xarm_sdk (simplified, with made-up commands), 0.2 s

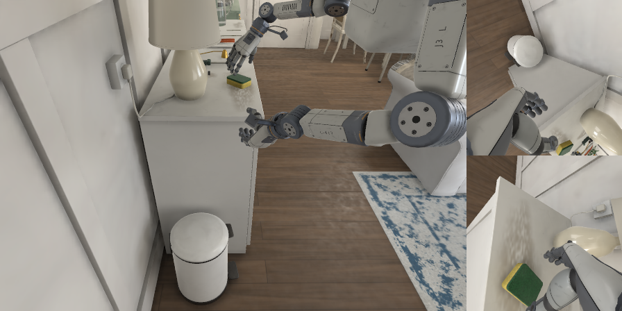R 317 -511 943, 18 -37 -91, 65 74 -17, 93, tips 15 -7 124, 21 101 126, 4 101 126, -13 102 122, -28 101 104. L 325 -61 939, 32 -95 -1, -24 -9 97, 50, tips 15 -15 125, 21 -79 125, 4 -79 125, -12 -80 122, -27 -82 109. Camera 384 665 1360, -2 -80 -60, -100 2 2
right.set_servo_cartesian([317.5, -511.2, 942.6, -169.3, 21.7, 142.4])
right.set_gripper_position(827)
right.move_thumb(14.9, -7.3, 124.2)
right.move_index(21.1, 101.4, 125.6)
right.move_middle(4.0, 100.9, 125.6)
right.move_ring(-12.5, 101.7, 121.7)
right.move_little(-28.1, 101.3, 104.0)
left.set_servo_cartesian([324.6, -61.0, 939.1, 90.5, -14.6, 18.7])
left.set_gripper_position(438)
left.move_thumb(15.1, -14.6, 124.5)
left.move_index(21.0, -79.1, 125.4)
left.move_middle(4.1, -79.0, 125.1)
left.move_ring(-12.4, -80.0, 121.7)
left.move_little(-27.1, -82.3, 109.1)

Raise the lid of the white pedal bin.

right.set_servo_cartesian([315.2, -514.2, 936.3, -174.1, 21.1, 135.7])
right.set_gripper_position(823)
right.move_thumb(15.0, -7.4, 124.2)
right.move_index(21.1, 100.9, 125.4)
right.move_middle(4.0, 100.0, 125.9)
right.move_ring(-12.6, 101.7, 121.6)
right.move_little(-28.1, 101.4, 104.2)
left.set_servo_cartesian([318.0, -67.3, 929.8, 91.5, -11.3, 19.0])
left.set_gripper_position(442)
left.move_thumb(15.2, -14.3, 124.6)
left.move_index(21.0, -79.3, 125.4)
left.move_middle(4.1, -79.2, 125.2)
